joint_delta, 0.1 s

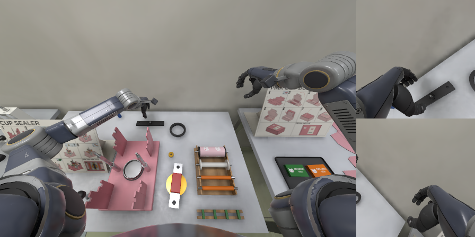R joints 74 82 -63 112 75 -69 20, 501 -270 1095, 25 7 -97, 93 25 26, 38, tips 15 21 124, 23 73 126, 6 74 126, -10 40 66, -21 39 60. L joints 47 70 -91 91 42 -64 51, 578 189 873, 1 0 -100, -100 1 -1, 60, tips 15 -10 124, 21 -84 126, 4 -84 125, -12 -85 122, -28 -87 109. Torso joints 555. Base. Head 0 52. Camera 109 0 1410, 61 0 -79, 0 -100 0

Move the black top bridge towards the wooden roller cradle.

R500499499501499501500500t500500500i500501500m500500500r500500500l500500500 L501449462466443549512499t500499500i500500500m500500500r500500500l500500500 T501 B500500500 E499500
